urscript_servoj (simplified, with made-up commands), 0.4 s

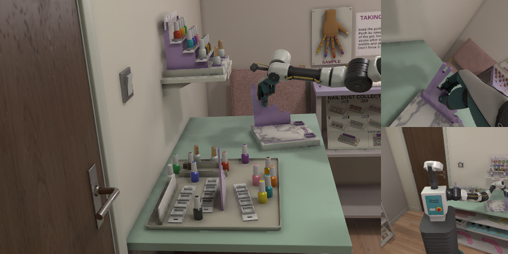R joints 42 52 45 9 -70 59, 423 -780 126, 10 0 -100, 4 -100 1, 0, tips 15 38 125, 24 55 125, 7 52 125, -10 43 56, -22 41 51. Torso joints 332. Base. Camera 1047 1102 691, -15 -94 -31, -98 19 -8
servoj([0.7351, 0.9043, 0.7835, 0.1655, -1.2261, 1.0243])
rq_move(255)
set_thumb([0.015, 0.038, 0.125])
set_index([0.024, 0.055, 0.125])
set_middle([0.007, 0.052, 0.125])
set_ring([-0.010, 0.043, 0.056])
set_little([-0.022, 0.041, 0.051])
set_torso([0.332])
set_base([0.000, 0.000, 0.0000])

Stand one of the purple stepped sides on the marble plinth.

servoj([0.6590, 0.9238, 0.8344, 0.2209, -1.1946, 1.0751])
rq_move(254)
set_thumb([0.014, 0.055, 0.119])
set_index([0.022, 0.049, 0.123])
set_middle([0.005, 0.042, 0.119])
set_base([0.000, 0.000, -0.0003])
